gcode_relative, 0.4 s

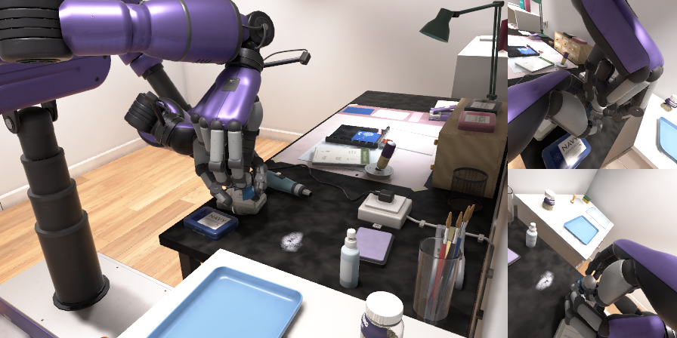R 760 61 170, -1 -1 -100, 16 -99 1, 38, tips 19 49 217, 43 112 219, 11 113 220, -17 75 98, -39 73 89. L 752 64 114, 67 -41 -62, -52 -85 0, 49, tips 23 -45 217, 42 -120 219, 11 -121 220, -17 -75 98, -39 -74 89. Camera 1271 -628 575, -51 75 -42, 84 54 -5

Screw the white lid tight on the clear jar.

T1 G91 G1 X0.4 Y-0.7 Z0.2 A-0.1 B0.0 C3.6 S23.8
T1 M100 (thumb) -13.5 -22.2 6.1
T1 M100 (index) 2.4 10.0 2.6
T1 M100 (middle) 0.6 12.9 4.9
T2 G91 G1 X0.0 Y0.0 Z0.0 A0.0 B0.0 C0.0 S34.3
T2 M100 (thumb) 1.9 -0.2 -0.1
